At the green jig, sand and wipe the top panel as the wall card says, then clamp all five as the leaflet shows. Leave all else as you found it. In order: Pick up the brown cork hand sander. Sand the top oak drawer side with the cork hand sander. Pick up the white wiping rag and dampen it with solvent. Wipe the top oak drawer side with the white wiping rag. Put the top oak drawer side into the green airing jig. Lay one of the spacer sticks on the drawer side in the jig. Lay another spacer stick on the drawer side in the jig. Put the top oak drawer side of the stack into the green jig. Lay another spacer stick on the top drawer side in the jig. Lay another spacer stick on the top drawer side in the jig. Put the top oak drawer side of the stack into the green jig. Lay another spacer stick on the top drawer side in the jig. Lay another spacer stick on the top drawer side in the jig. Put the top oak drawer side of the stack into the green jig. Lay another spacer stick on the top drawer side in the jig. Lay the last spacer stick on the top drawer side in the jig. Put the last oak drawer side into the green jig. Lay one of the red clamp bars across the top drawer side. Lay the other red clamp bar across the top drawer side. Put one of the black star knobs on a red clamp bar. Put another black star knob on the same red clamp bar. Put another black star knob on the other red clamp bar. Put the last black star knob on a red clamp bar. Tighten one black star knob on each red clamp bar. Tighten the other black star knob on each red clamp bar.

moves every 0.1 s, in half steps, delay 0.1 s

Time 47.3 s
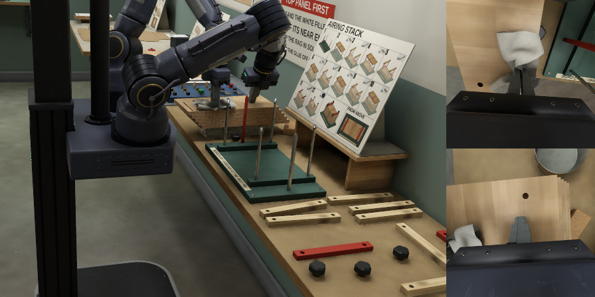C521 R534624685483590540592500539000e531545589 L502625662501600500539500408002e456509689

L463508571
L465508573
L469508565
L473508555
L481508534
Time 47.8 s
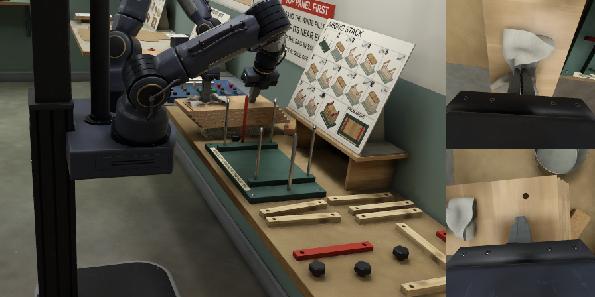C521 R534624685483590540592499539000e531545589 L494625677501600499539499408002e445508698

hold
L494508506
hold
R498508496 L494504504
R500490494 L494486502
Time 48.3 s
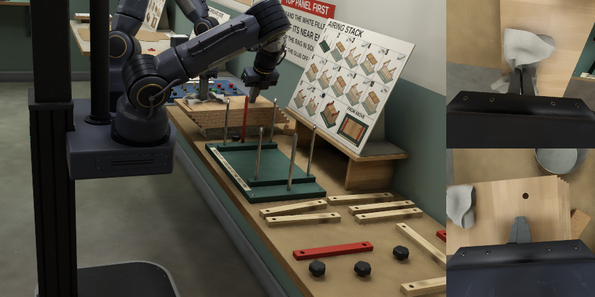C521 R534624685483590540592499539000e531545589 L493625680501600499539499408002e444508698

R500466492 L496462502
R494432484496500498500 L498434500
R487416470492500496500 L498420498
R471420445484500494500 L496414498
R456438425478500492500 L496418498
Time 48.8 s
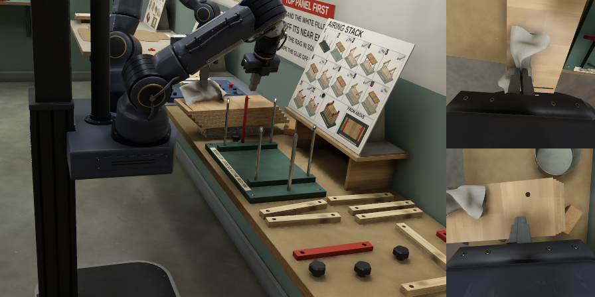C521 R532611680485592536592500539000e527538586 L493611680501600500539499408002e433506700

R452452419476500490500 L492422504
R456460423476500490500 L486428510
R463468439480500494500 L476448518
R473478459486500496500 L472472519
R486490478 L480490514
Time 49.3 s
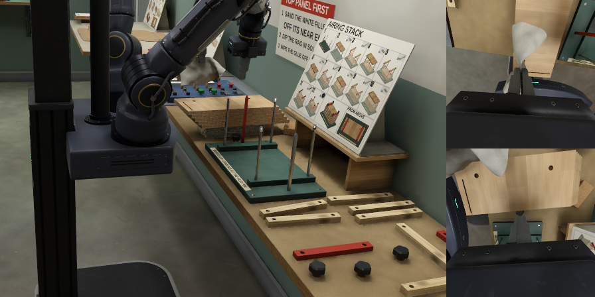C521 R522600662493598519592500539000e514523577 L489594683501600500539499408002e419507702

L492496504
hold
R498500498
hold
hold
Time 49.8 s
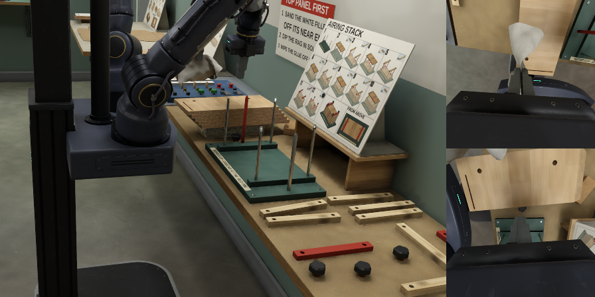C521 R521599661493598517592500539000e512521576 L488593684500600500539500408002e416508702

hold
hold
hold
hold
hold
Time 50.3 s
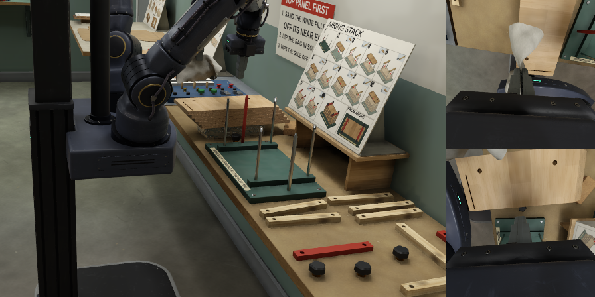C521 R521599661493598517592500539000e512521576 L488593684500600500539500408002e416508702

hold
hold
hold
hold
hold
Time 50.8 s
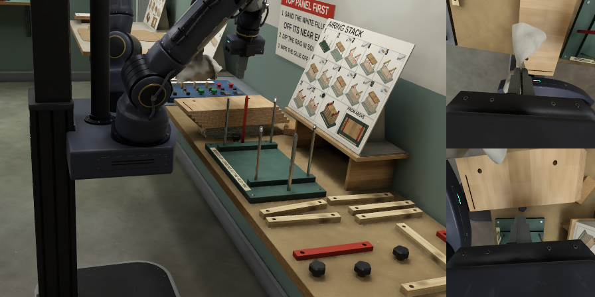C521 R521599661493598517592500539000e512521576 L488593684500600500539500408002e416508702

hold
hold
hold
hold
hold
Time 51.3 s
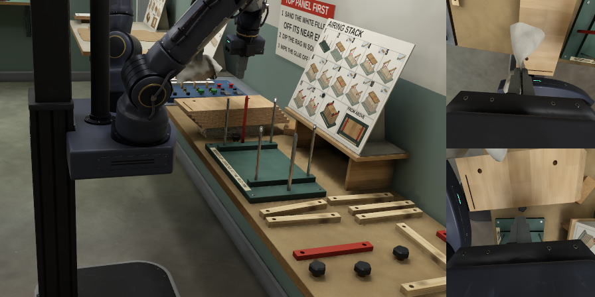C521 R521599661493598517592500539000e512521576 L488593684500600500539500408002e416508702

hold
hold
hold
L503496526
L511494558502502500500
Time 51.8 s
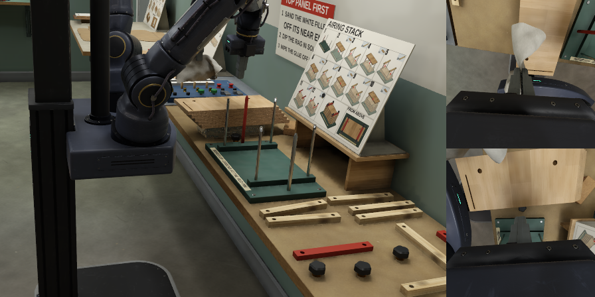C521 R521599661493598517592500539000e512521576 L488593686500600500539500408002e416508702

L518500588
L522516604502504500500
L520552600500506500500
L518586586502506500500
L514604574502506500500
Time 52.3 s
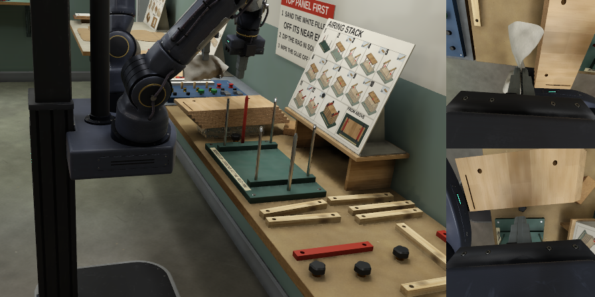C521 R521599661493598517592500539000e512521576 L493600708500600499536499407002e421507702

L513608564
L509604550502504498500
L505600534
L502588516
L500584504
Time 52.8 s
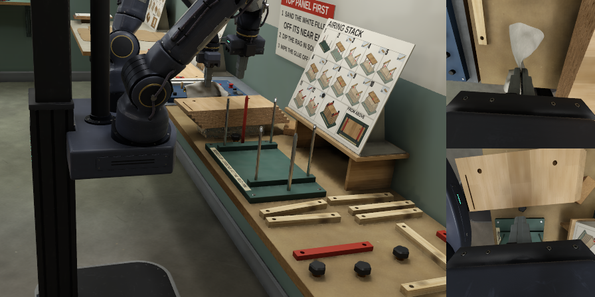C521 R521599661493598517592500539000e512521576 L496627722499600500533501406002e442510706

L500572498
L500564496
L498554496
L498546498500500500540
L498528500500500500540
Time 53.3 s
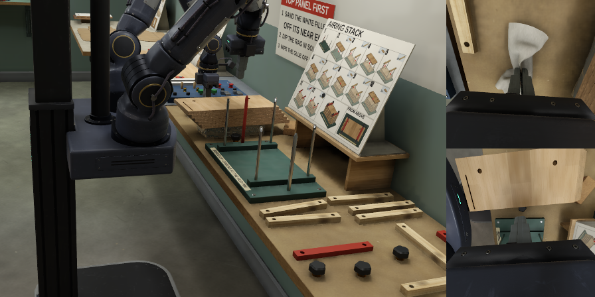C521 R521599661493598517592500539000e512521576 L496646722499600501533501406002e459518711

L500510498500500498540
L500498498500500498540
L498498498500500500540
L498498498500500500540
L500498498500500500534
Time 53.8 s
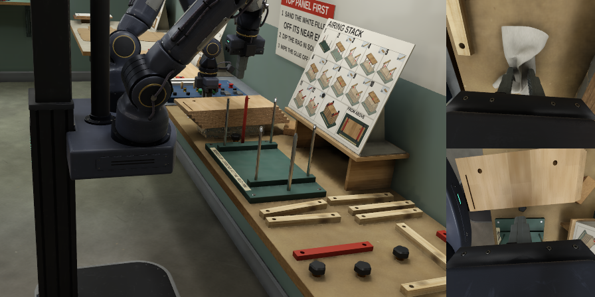C521 R521599661493598517592500539000e512521576 L496647722500600500533500406033e460519711

hold
hold
hold
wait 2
R494504492502506510540 L498474500
R488508484504516524540 L500446500500502500500
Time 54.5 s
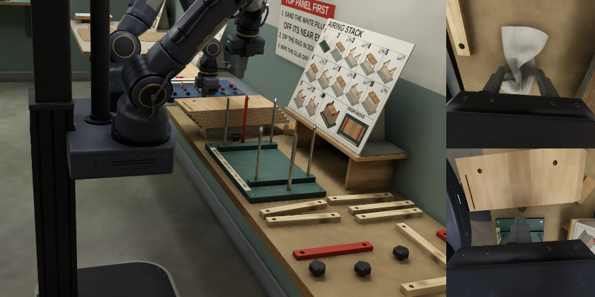C521 R521599660491598517593502538000e512522576 L496646722500600500533500406060e459518711

R482512476505526536540e523522466 L506416496500506498500
R480512476509532544540 L516406492500512498500
R484510476511536548540 L544416485498532498500
R488502482511538548500 L574436478496552496500
R494496484513538548500 L591448474496562494500
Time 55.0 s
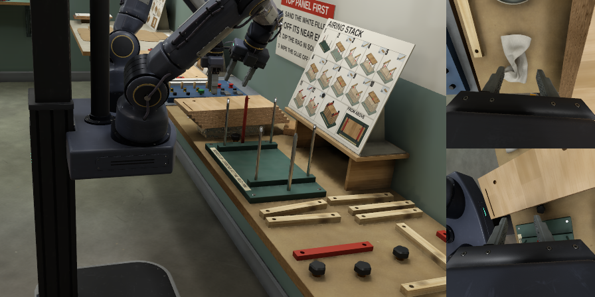C521 R517602655465589529594532515056e516526567 L502626720502600499517499401060e447512708

R498490488515540546500 L593454472496564492506
R506486488515542544500 L591454472496564492500
R512484490515542542500 L589454474496564492500
R522480490515542544500 L591454472496566492500
R528478491517542542500 L591456472498564492500
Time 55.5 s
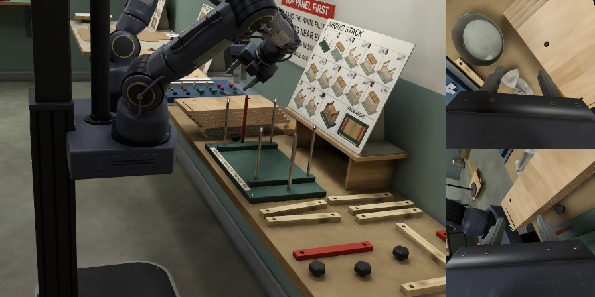C521 R519599652448562559570570488060e518534552 L529613713506600493454496411066e457516710

R538476487517546540500 L591454472498564492500
R544476483517546540500 L589454472496564492500
R552476479517546538500 L585456474496560492500
R556480477517546536500 L574462478496554492500
R563480471517546536500 L558468481498544494500
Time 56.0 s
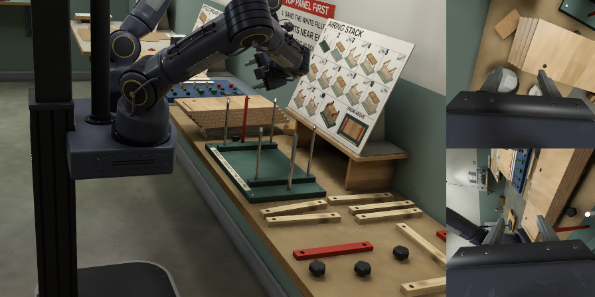C521 R532593648462534586534592479060e516540537 L552602706507599486414499449066e471525711

R561484469515544534500 L538478489498530496500
R551488471513536526500 L520488494
R534492479510524518500 L504496498500504498500
R518494488506514508500
hold
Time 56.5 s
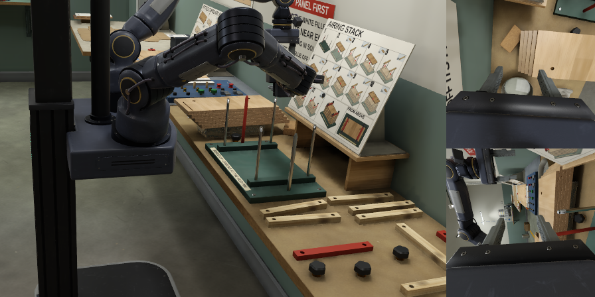C521 R544590641481519596508598483060e512545529 L557599704506599484408500461066e476528710

R498498502500500500500
hold
hold
L498498500
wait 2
R496498502
hold
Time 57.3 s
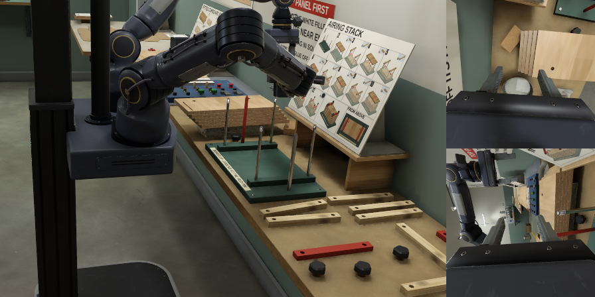C521 R544590641481519596508598483060e512545529 L557599704507599484408500461066e476528710

hold
hold
B497501500
B487502500
B473505500
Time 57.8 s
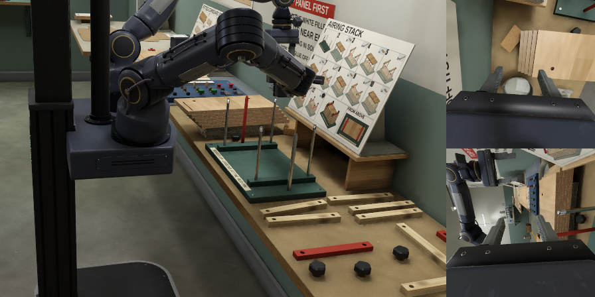C521 R544590642481519596507598483060e512545529 L557599704506599484408500461066e476528710

B460508500
B449510500
B441511500
B438512500
B438512500
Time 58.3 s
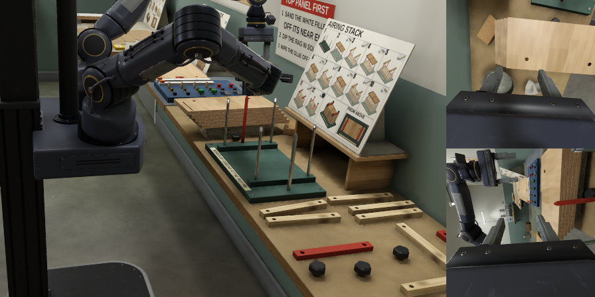C521 R519590638481519596508598483060e490545526 L532599701507599485408500461066e454528707

B444510500
B452509500
B463507500
B476505500
hold
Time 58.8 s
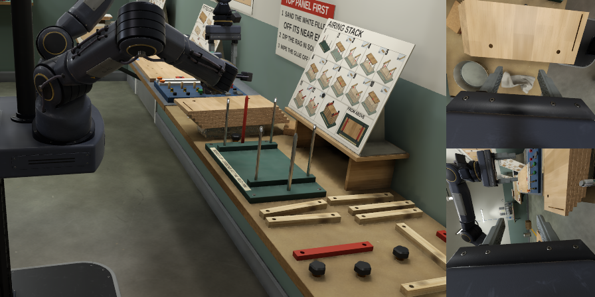C521 R492590634481519596508598483060e461545522 L506599697507599484408500461066e425529703

hold
hold
hold
hold
hold
